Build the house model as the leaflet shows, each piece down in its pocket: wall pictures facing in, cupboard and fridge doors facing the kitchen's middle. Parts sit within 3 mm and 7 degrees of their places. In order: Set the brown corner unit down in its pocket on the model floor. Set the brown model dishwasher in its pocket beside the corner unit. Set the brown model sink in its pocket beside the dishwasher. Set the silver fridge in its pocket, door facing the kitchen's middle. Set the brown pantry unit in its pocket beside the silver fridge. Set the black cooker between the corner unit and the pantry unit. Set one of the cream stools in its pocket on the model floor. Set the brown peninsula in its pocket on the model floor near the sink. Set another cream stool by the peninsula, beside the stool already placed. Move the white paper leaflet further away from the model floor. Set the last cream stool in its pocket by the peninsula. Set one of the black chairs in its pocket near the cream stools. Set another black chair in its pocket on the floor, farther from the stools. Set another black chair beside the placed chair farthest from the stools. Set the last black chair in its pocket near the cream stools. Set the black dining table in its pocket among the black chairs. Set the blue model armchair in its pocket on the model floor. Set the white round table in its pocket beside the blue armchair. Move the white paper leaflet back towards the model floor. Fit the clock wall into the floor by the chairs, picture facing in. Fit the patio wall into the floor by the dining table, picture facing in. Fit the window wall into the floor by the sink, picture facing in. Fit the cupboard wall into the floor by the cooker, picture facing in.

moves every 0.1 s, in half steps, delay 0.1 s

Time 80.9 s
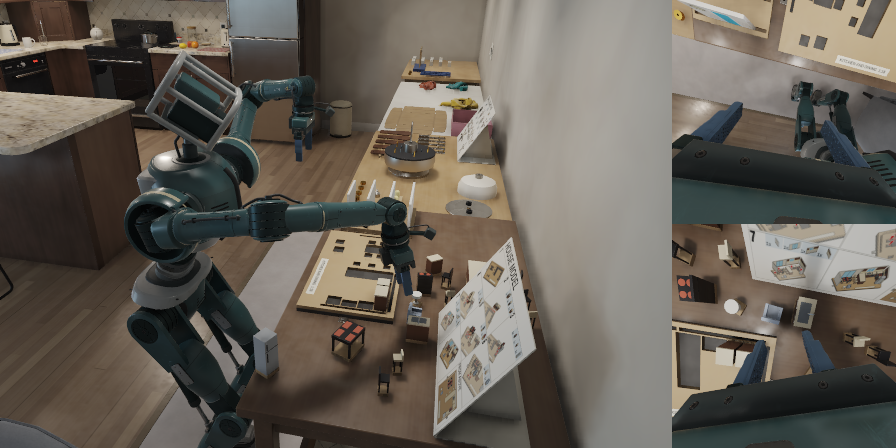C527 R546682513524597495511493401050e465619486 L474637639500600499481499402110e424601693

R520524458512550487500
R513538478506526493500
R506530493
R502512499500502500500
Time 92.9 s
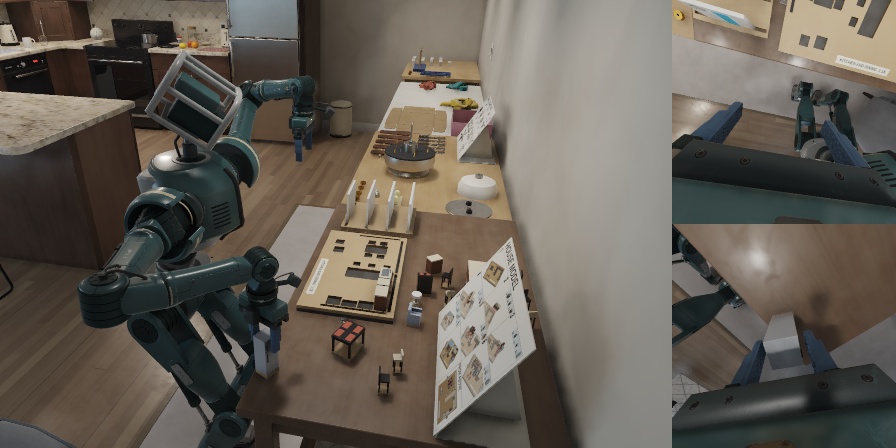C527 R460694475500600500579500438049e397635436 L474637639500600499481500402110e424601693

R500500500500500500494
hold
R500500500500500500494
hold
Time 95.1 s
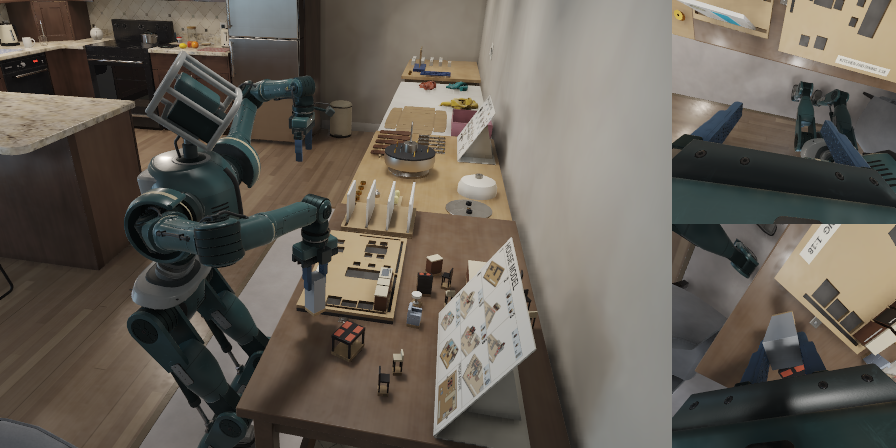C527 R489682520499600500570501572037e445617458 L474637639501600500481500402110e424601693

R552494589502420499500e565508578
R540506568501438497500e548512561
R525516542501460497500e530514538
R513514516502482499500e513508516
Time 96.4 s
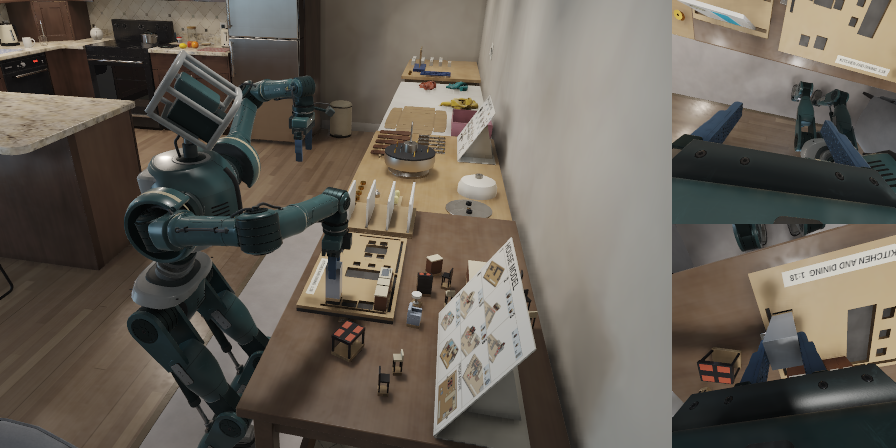C527 R500687539500600499520500598037e461621476 L474637639500600499481500402110e424601693

R500512500
R502514499
R500516500
R500512500
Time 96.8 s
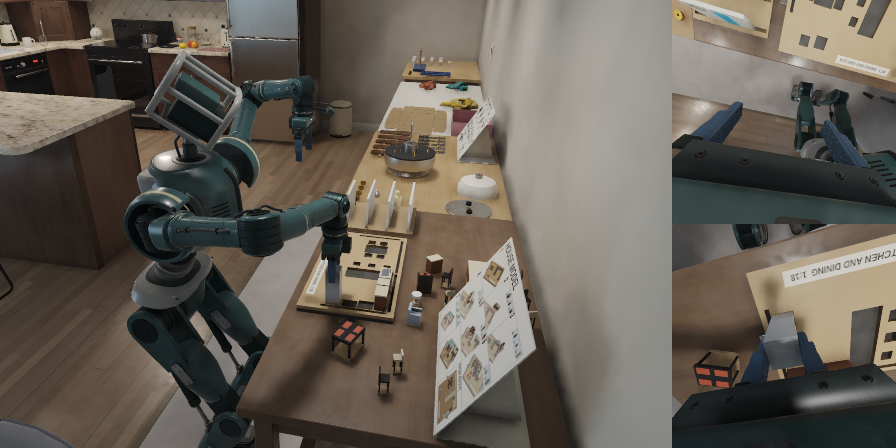C527 R500690539501600498520501598037e462622476 L474637639500600499481500402110e424601693

hold
hold
R500502500500500500512
hold
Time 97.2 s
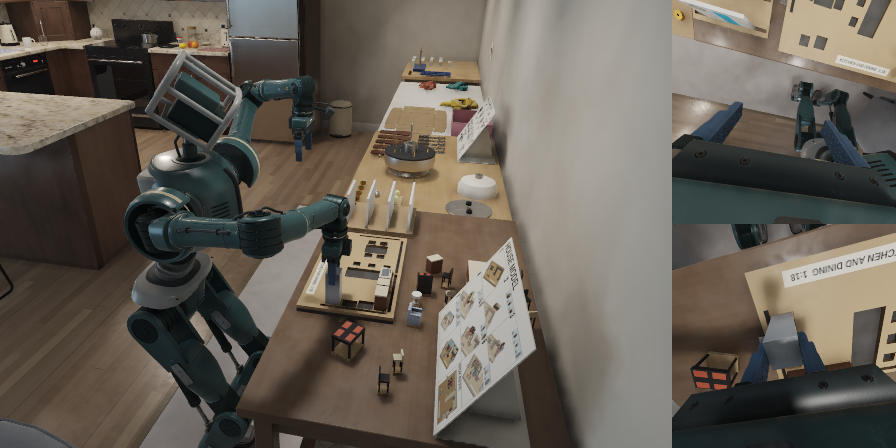C527 R500691539501600499520501598037e462623476 L474637639500600499481500402110e424601693

hold
hold
hold
hold
R500474500
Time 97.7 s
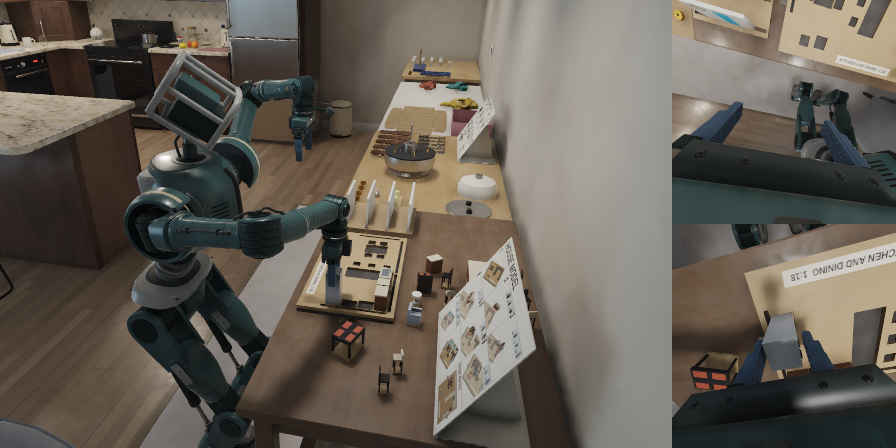C527 R500692539501600499520501598049e462623476 L474637639500600499481500402110e424601693

R500446500
R502420499500502500500
R504410494500508500500
R512424471500534500500e479460489
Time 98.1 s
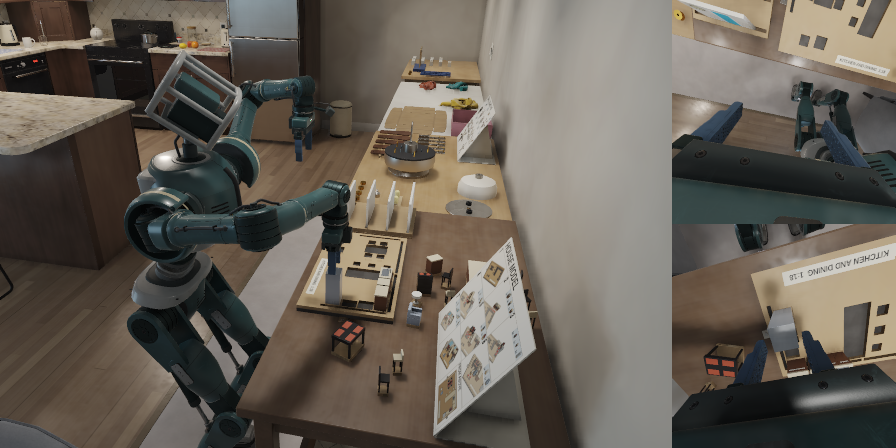C527 R500679538501600499521501598049e461619476 L474637639500600499481500402110e424601693

R524448447500562500500e475470480
R534474433500578500500e477486475
R536492428502584499500e481496473
R538500427502586499500e482498475
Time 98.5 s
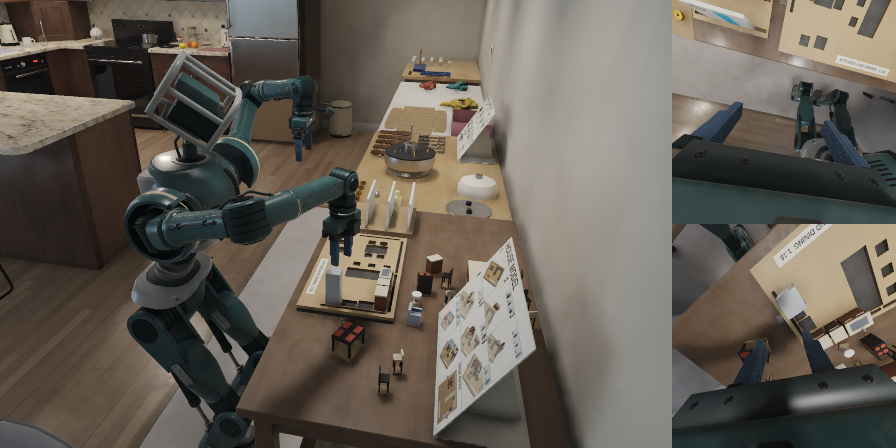C527 R504670529500600499556501583049e456612473 L474637639501600499481500402110e424601693

R538502427500586500500
R535502426500586500500
R535500426500586500500
R536500428500586500500
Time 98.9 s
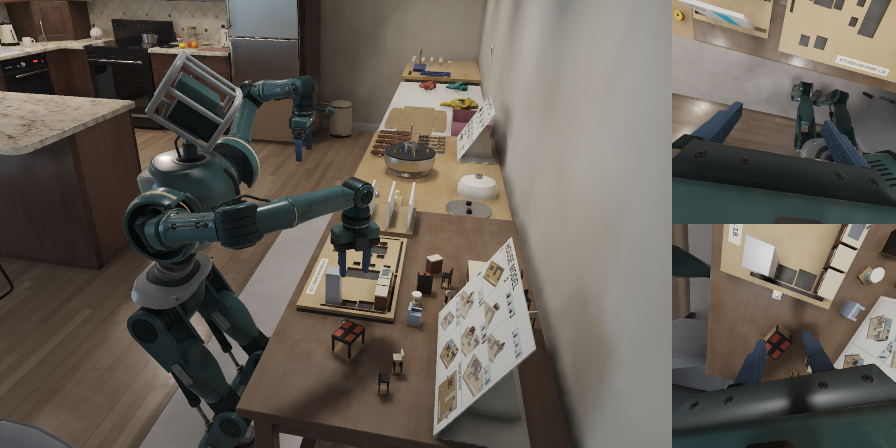C527 R513670511500600500596500526049e453613468 L474637639500600499481499402110e424601693

R538500427500586500500
R538500427500586500500e497498499
R536500428499586498500
R536500428497586499500
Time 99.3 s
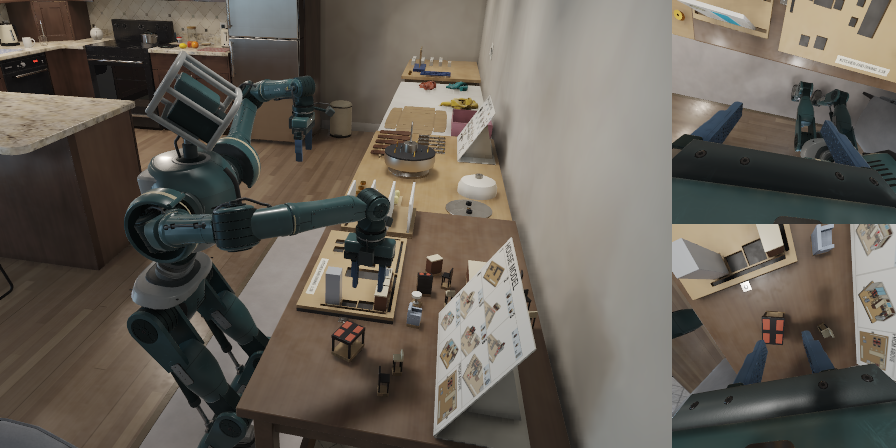C527 R521670496500600500593500464049e452613467 L474637639501600499481500402110e424601693

R536500428500586500500
R538500427500586500500
R536500428500586500500
R536502428500586500500
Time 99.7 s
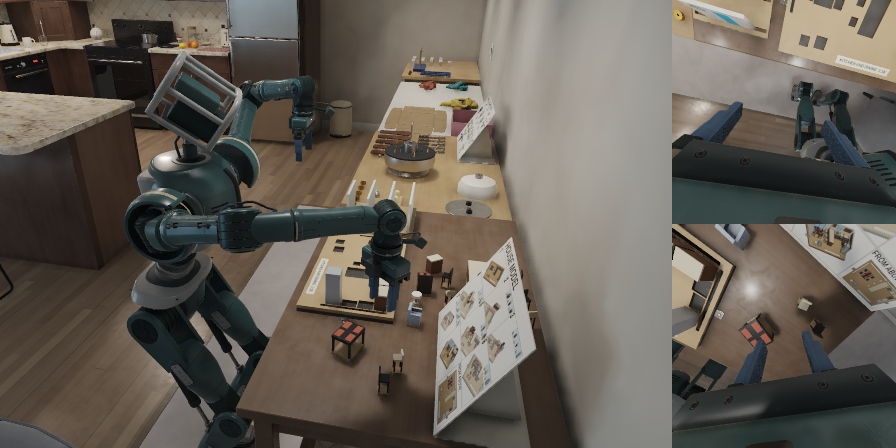C527 R527670482500600500560500420049e454615468 L474637639501600499481500402110e424601693

R535506430500584500500
R530530441498572501500
R524556452498554501500
R515566473499530498500
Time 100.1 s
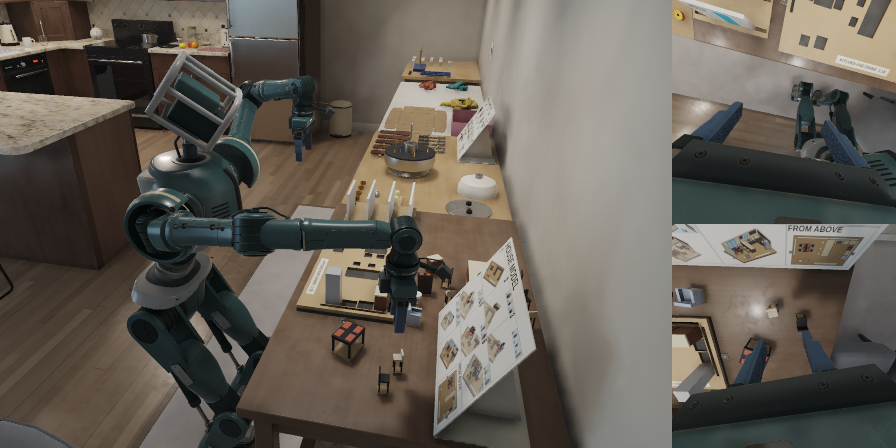C527 R534674467499600500500500400049e459620473 L474637639501600499481500402110e424601693

R505556490499510498500
R500532500
R500510500
hold
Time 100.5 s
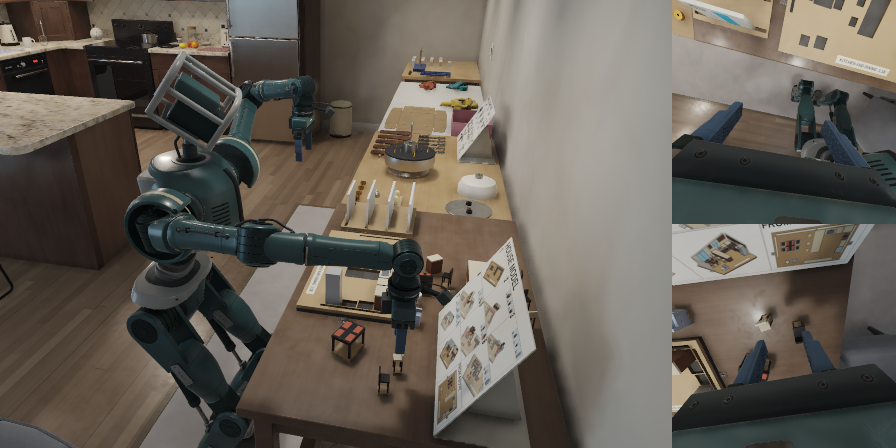C527 R535683464500600500491500400049e461627473 L474637639501600499481500402110e424601693

hold
hold
B500504507
B502510521
B504516536
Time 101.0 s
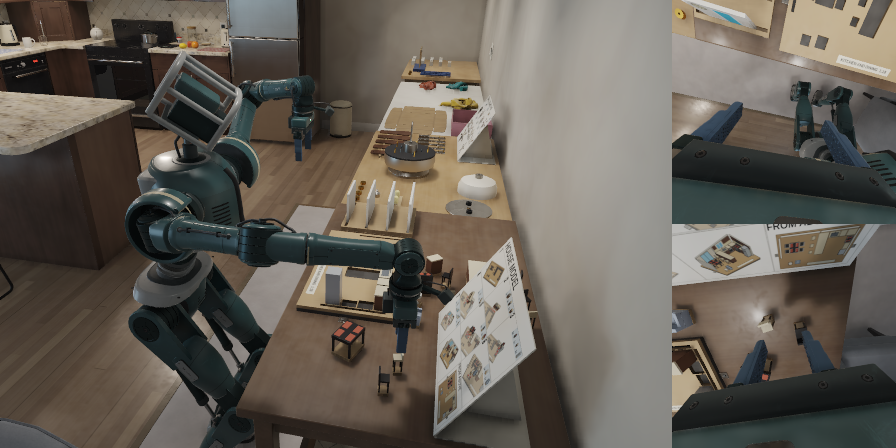C527 R537683466500600500493500400049e462626474 L473637641501600500482500402110e423601693

B506522549
B507528560
B507532568
B507534573
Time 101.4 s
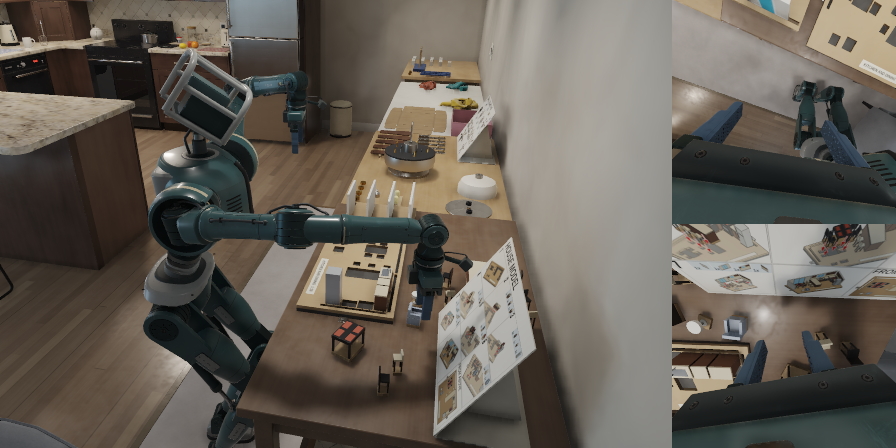C527 R556683499500600500508500400049e478627492 L466637662501600500497500400110e411601704

B507534574
B508533573
B507531568
B506527560
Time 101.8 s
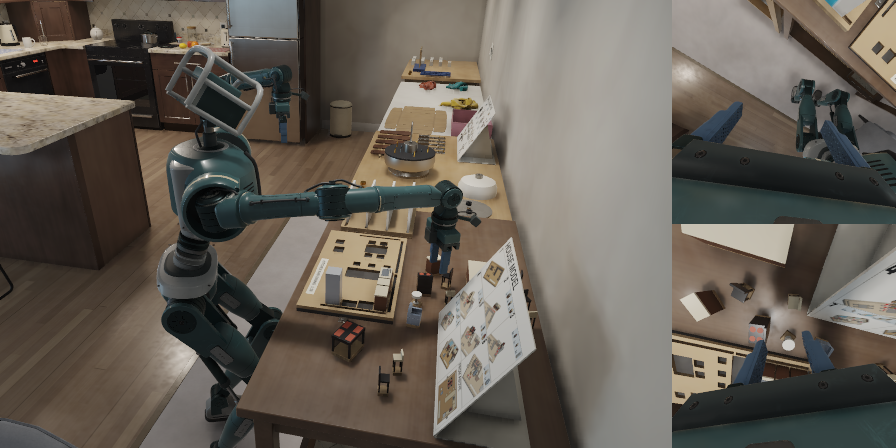C527 R573683549500600500529500404049e499627526 L451637689501600500519499402110e387602718

B505522548
B504516535
B502509520
hold
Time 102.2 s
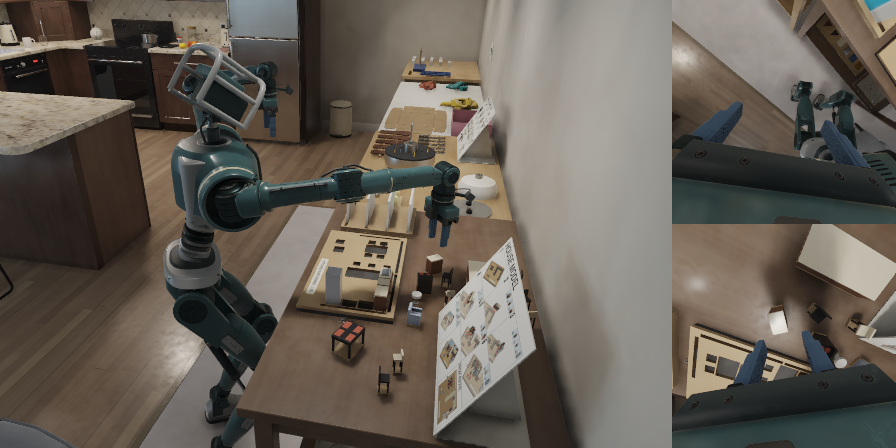C527 R578683581500600500542500409049e508627551 L438637704501600499531499405110e369602725

hold
hold
hold
hold
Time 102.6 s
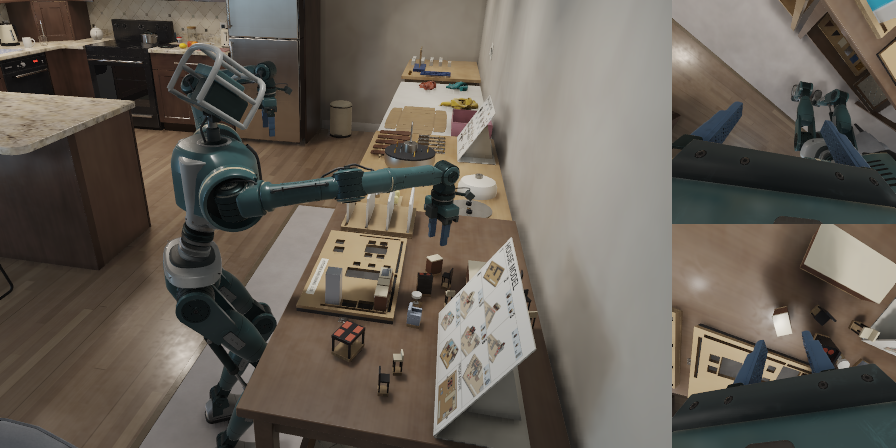C527 R578683581500600500542500409049e509626553 L438637703501600500532500405110e368602725

hold
hold
R501514504500500500496
R502528506
R501524504
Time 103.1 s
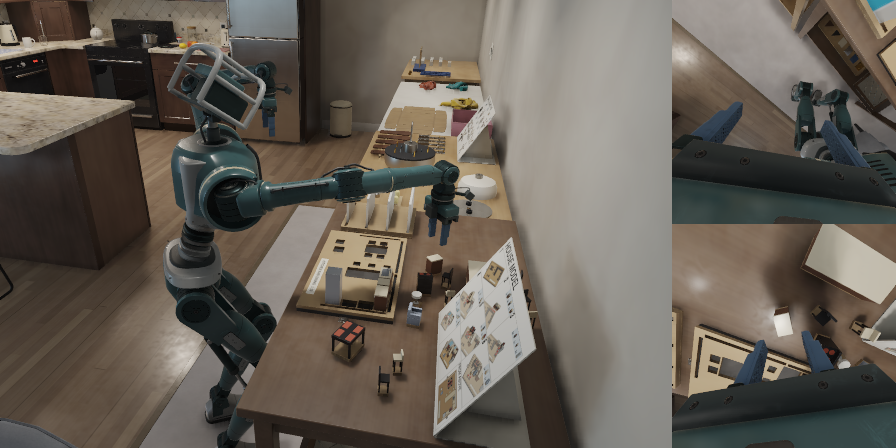C527 R578684582500600500542500409045e509627553 L438637704501600500532500405110e368601725

hold
hold
hold
hold
R499522498
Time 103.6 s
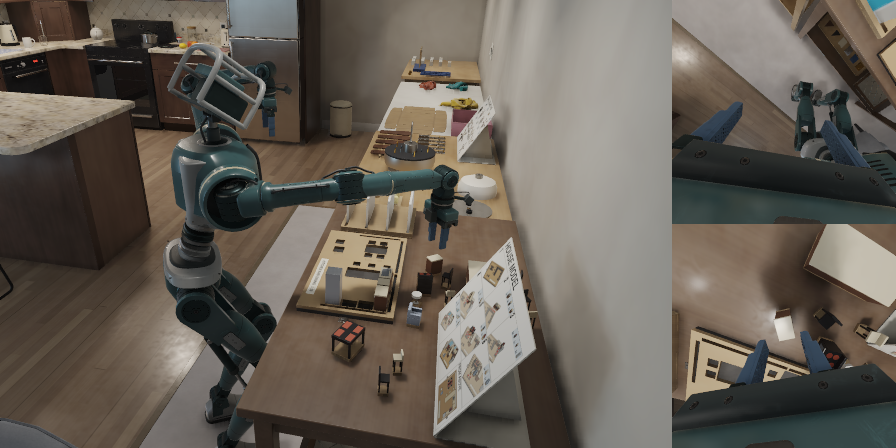C527 R578687583500600500542500409045e509629554 L438637704501600500532500405110e368601725

R497546499
R497560499
R499560498
R499558498
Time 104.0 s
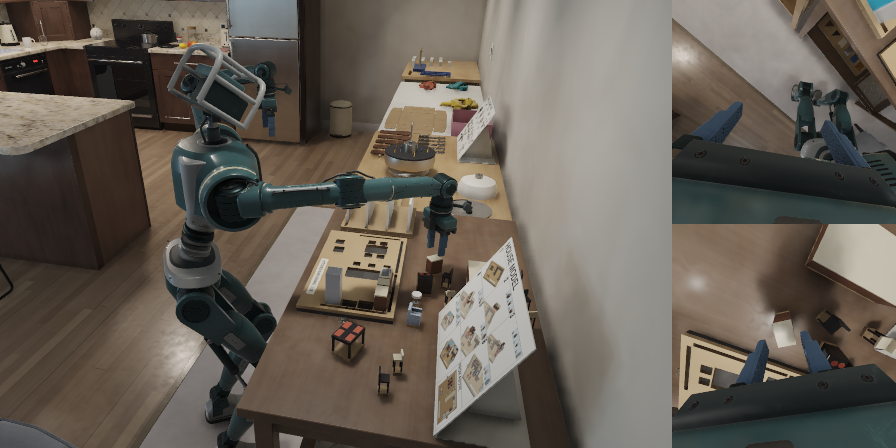C527 R578695582500600500542500409045e510632553 L438637704501600500532500405110e368601725

R500550500
R501528502
hold
R500500500
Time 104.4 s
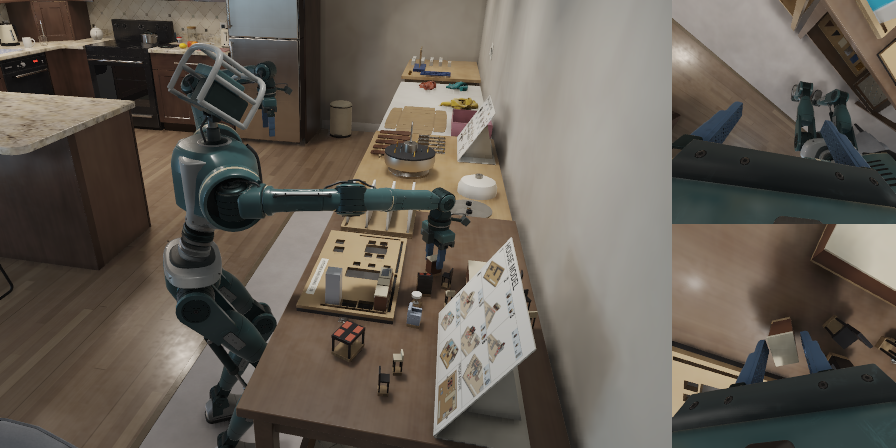C527 R578705582500600500542500409045e510637553 L438637704501600500532500405110e368601725

hold
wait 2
R500500500500500500494
hold
hold
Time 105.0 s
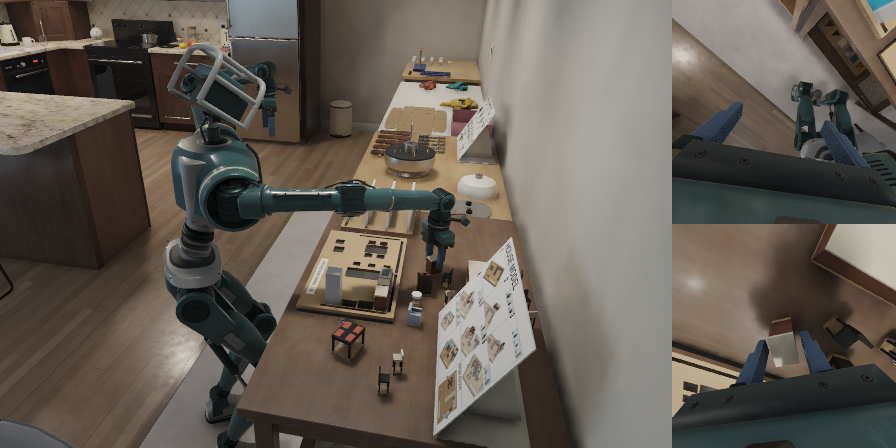C527 R578705582500600500542500409041e510637553 L438637704501600500532500405110e368601725

R500500500500500500494
hold
R500500500500500500494
hold
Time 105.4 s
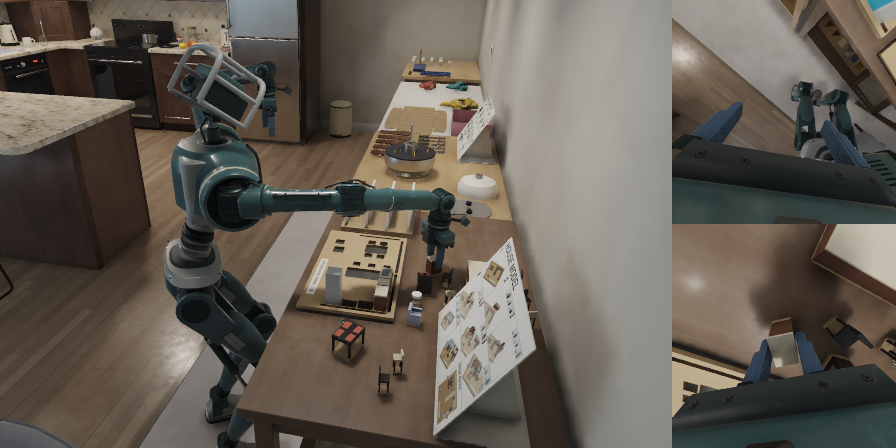C527 R578705582500600500542500409030e510637553 L438637704501600500532500405110e368601725

R500500500500500500494
hold
R500500500500500500494
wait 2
R500474500
R500446500
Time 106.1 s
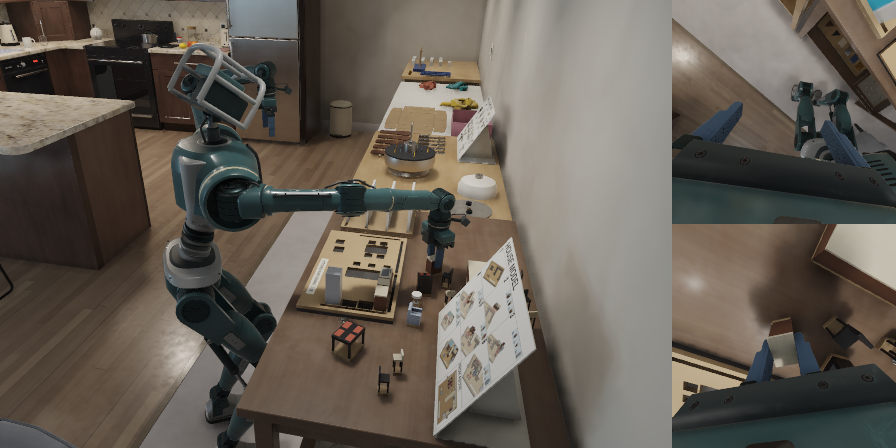C527 R578705582500600500542500409029e510637553 L438637704501600500532500405110e368601725

R500414500
R500402500
R500406500
R500426500
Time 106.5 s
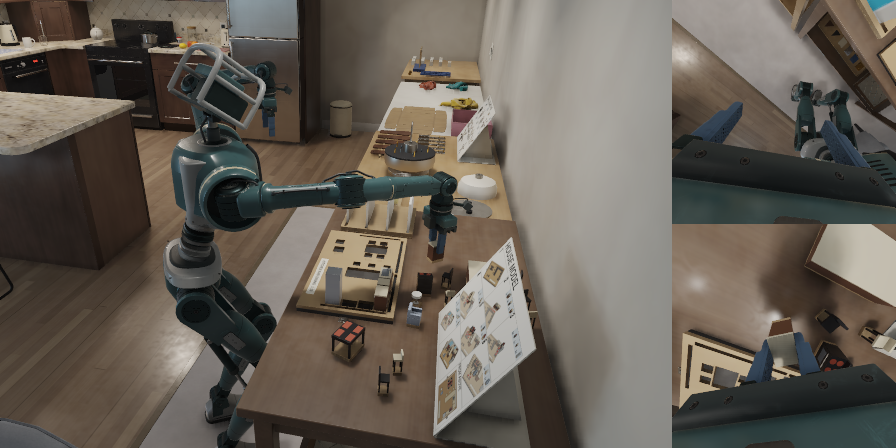C527 R578689582500600500542500409029e509629552 L438637704501600500532500405110e368601725

R500460500
R500486500
hold
hold
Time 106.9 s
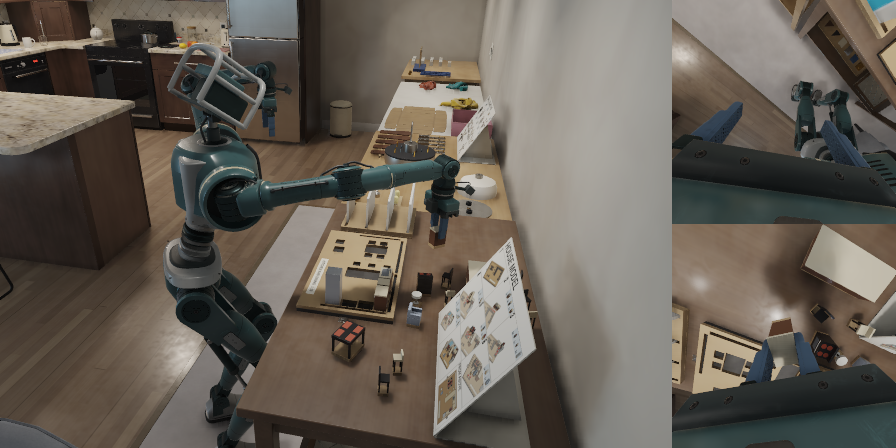C527 R578679582500600500542500409029e509625554 L438637704501600500532500405110e368601725

B500500499
B500500489
B500500473
B500500455
B500500443
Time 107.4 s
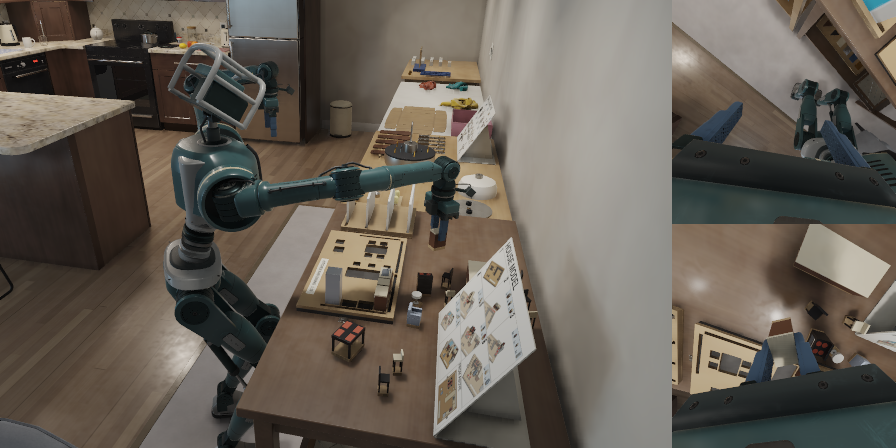C527 R577679576500600500539500408029e507625550 L441637702501600500529499404110e372601726

B501500438
B501500442
B500500453
B500501470
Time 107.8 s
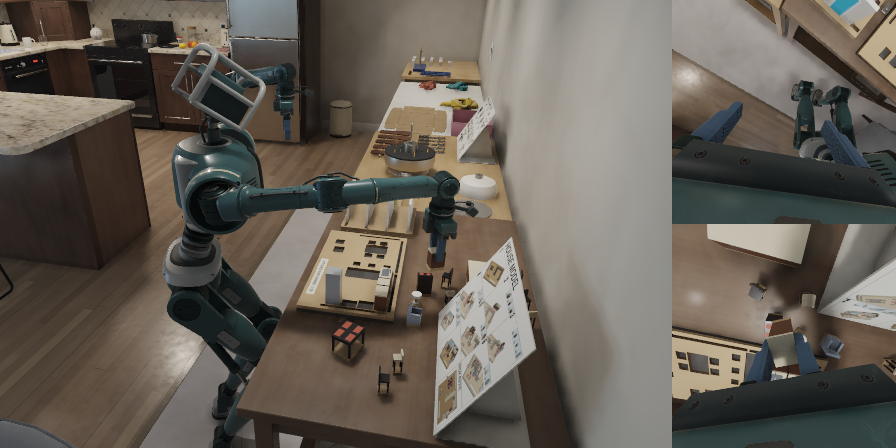C527 R570679547500600500522500403029e496625533 L457637694501600500512500401110e393601730

hold
hold
hold
hold
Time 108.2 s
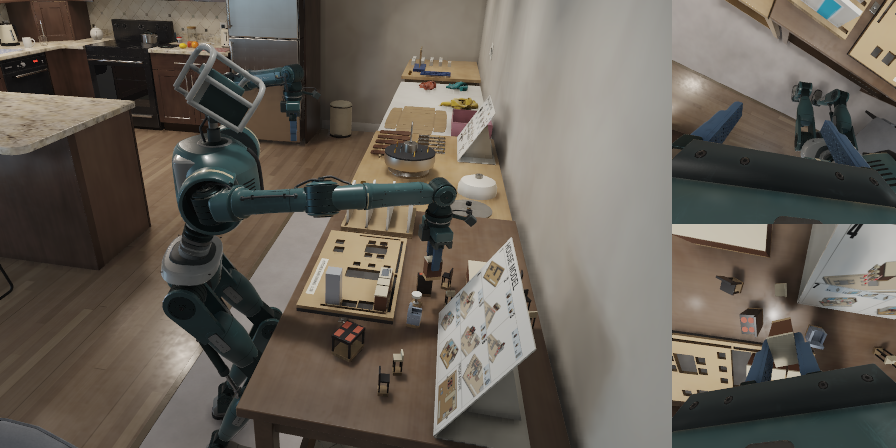C527 R566679538500600500517500401029e492625529 L462637692500600500506500400110e400601730

hold
hold
R478500498500504500500
R453502495500510500500
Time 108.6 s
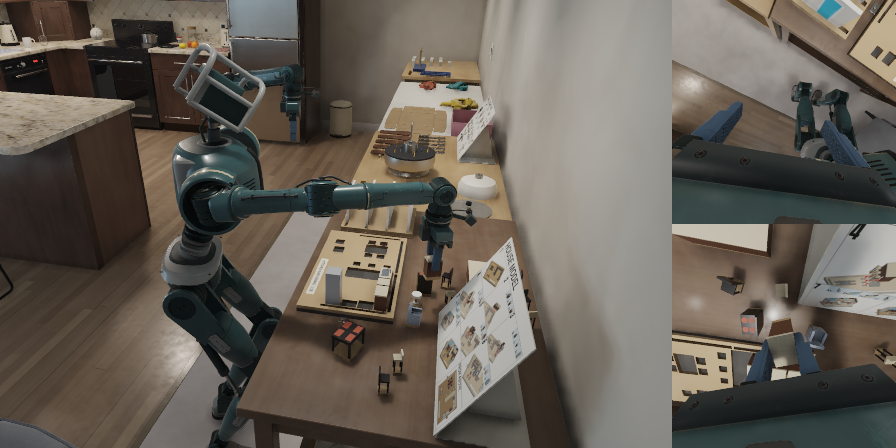C527 R566679539500600500517500402029e492625529 L462637692501600500507500400110e400601730

R427502490500514500500
R411502492501518502500
R398504491501520502500
R389506490501522502500
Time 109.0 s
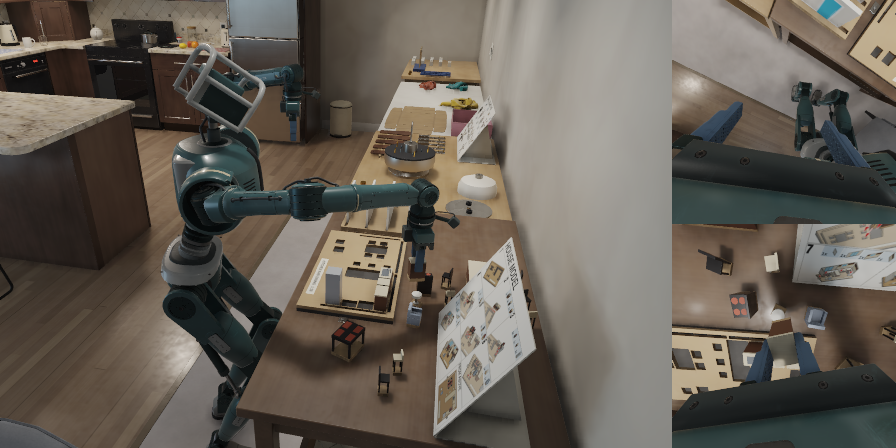C527 R553680537501600500508500400029e483620511 L462637692501600500507499400110e400602730

R386506489501522502500
R386506489501522502500e427494430
R391508489499522503500e432498441
R399516490499520503500
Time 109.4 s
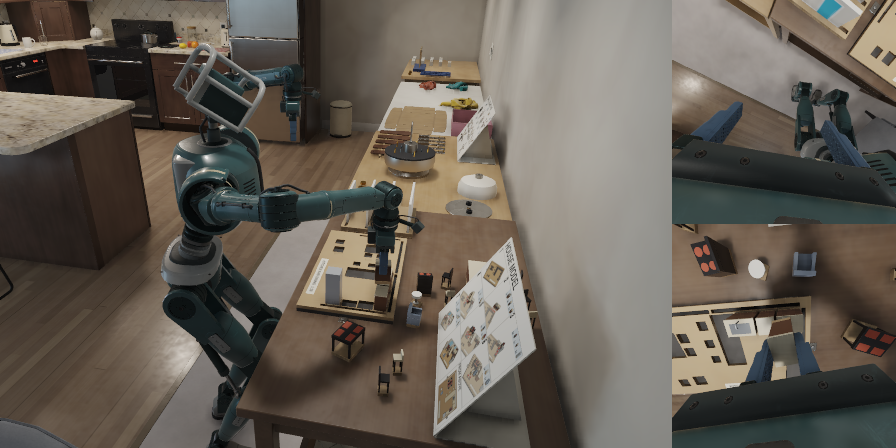C527 R530681535501600500492500400029e468617494 L462637692501600499507499400110e400602730

R426532492499516503500
R453546495501510502500
R478550498e492532486
R493546498e502530493
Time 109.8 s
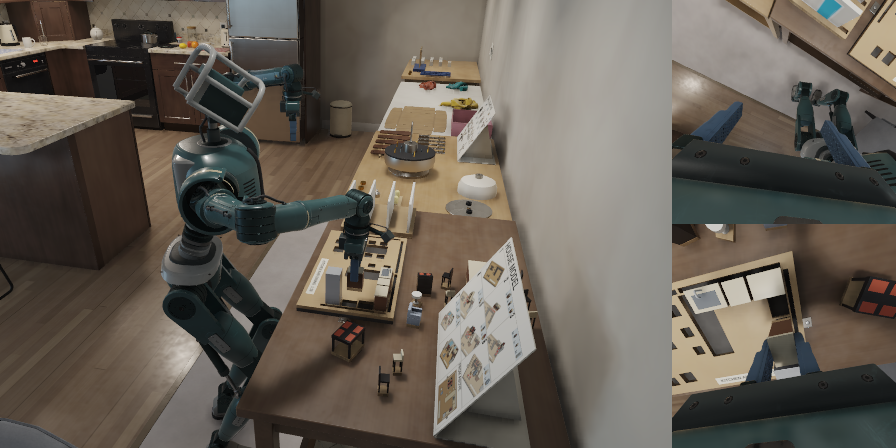C527 R513687534500600500480500402029e458621485 L462637692501600500507499400110e400602730

R500530500
hold
R500500500
hold
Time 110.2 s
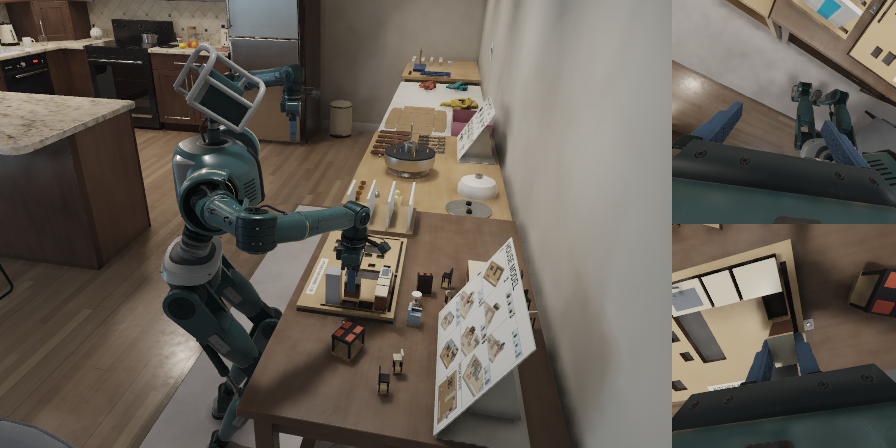C527 R512694534500600500480500402029e458625485 L462637692501600500507500400110e400602730

hold
R495508504500502500500
R488518507
R488522507
R493520505
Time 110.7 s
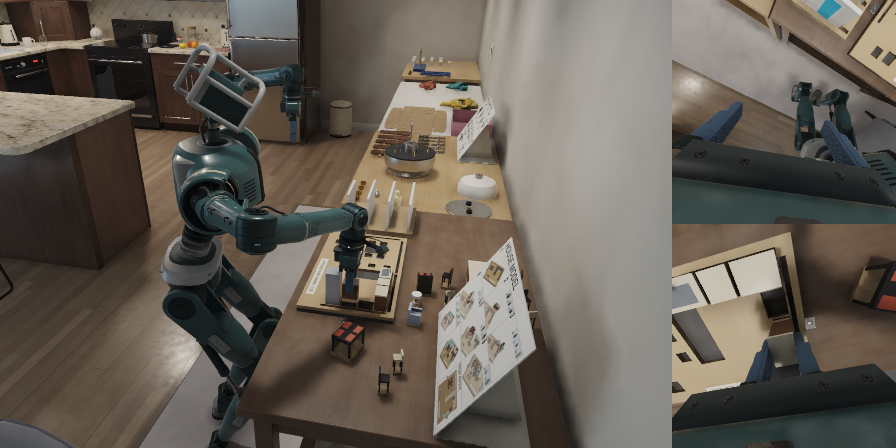C527 R511696535500600500479500402029e458625484 L462637692501600500507500400110e400602730

R496518501
R498516501
R500518500
R502520499
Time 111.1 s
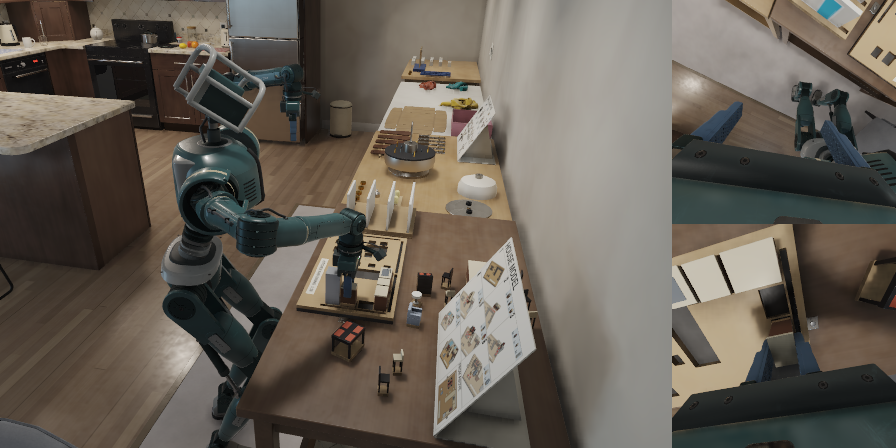C527 R510700535500600500479500402029e459627484 L462637692501600500507500400110e400602730

R500516500
hold
hold
R500502500500500500500
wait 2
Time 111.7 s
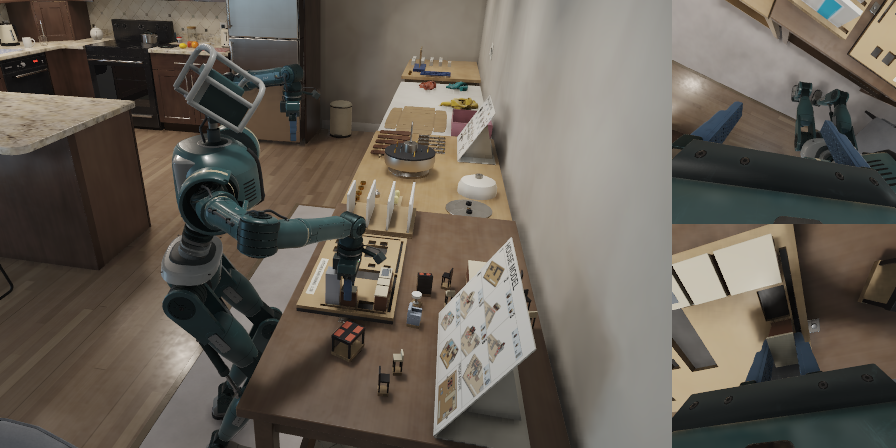C527 R510702535500600500479500402029e459627485 L462637692501600500507500400110e400602730

R500502500500500500512
hold
hold
hold
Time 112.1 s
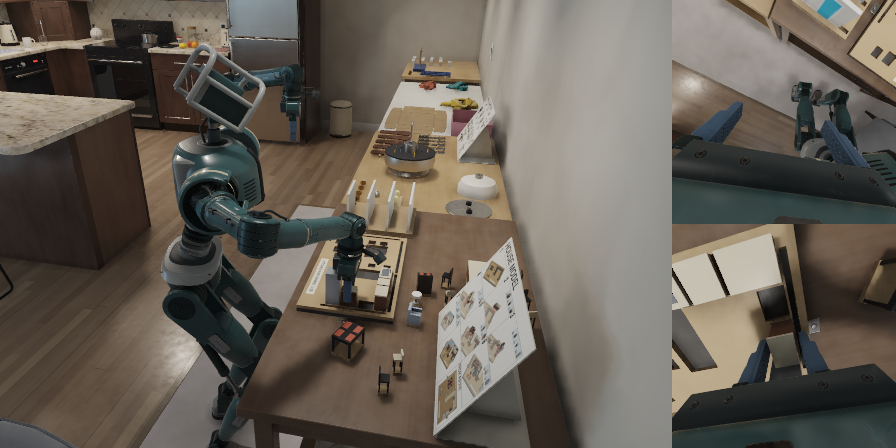C527 R510702535500600500479500402041e459627485 L462637692501600500507500400110e400602730

hold
R500500500
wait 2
R500478500500500500511
R500452500
R501426502
R508414503e496468506
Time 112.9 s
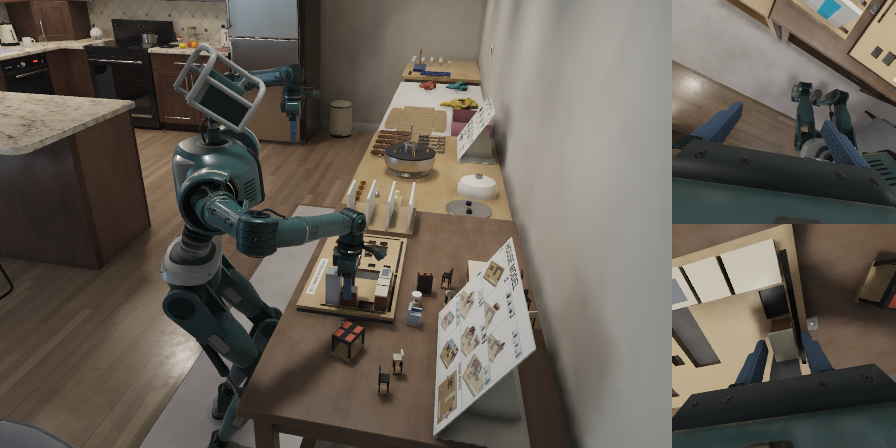C527 R510698535500600500479500402052e458626484 L462637692501600500507500400110e400602730

R540424514500498500500
R574448529498496501500
R595476540499494503500
R605492543500494500500
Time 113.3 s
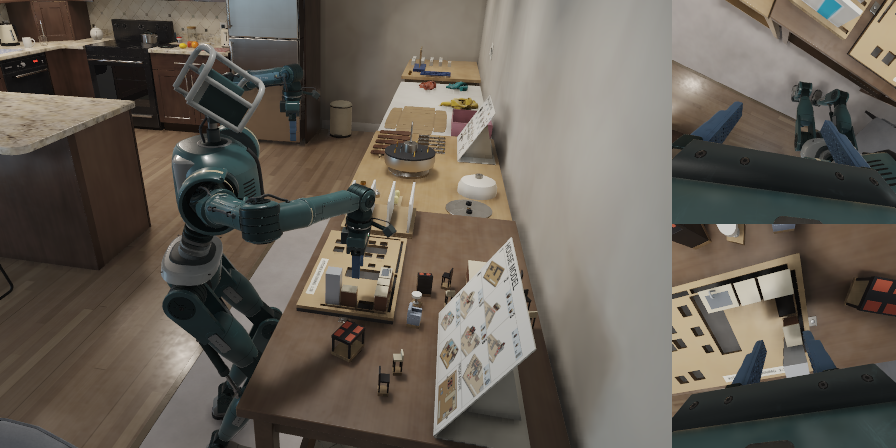C527 R516684537501600500480500402052e463620489 L462637692501600500507500400110e400602730

R607500542502494499500
R607502542502494499500
R609502543499494498500
R609502541499494498500
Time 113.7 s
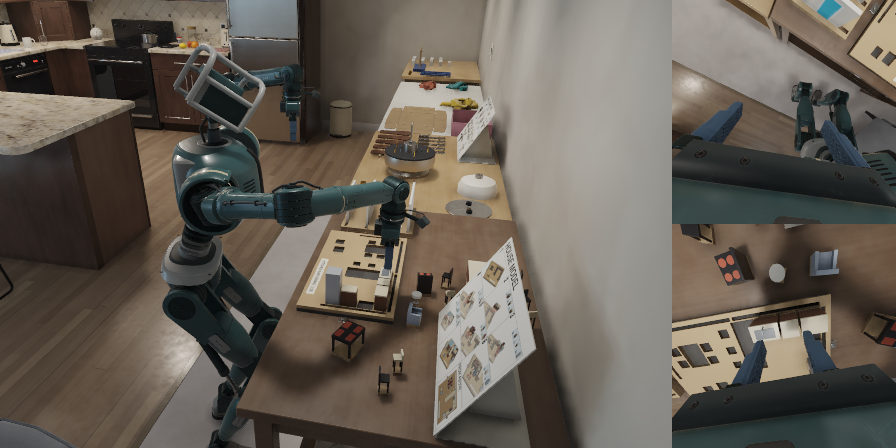C527 R540681547499600500485500401052e479619505 L462637692501600500507500400110e400602730

R598506537501494497500
R586510533501494497500
R563518523
R537530513499498498500
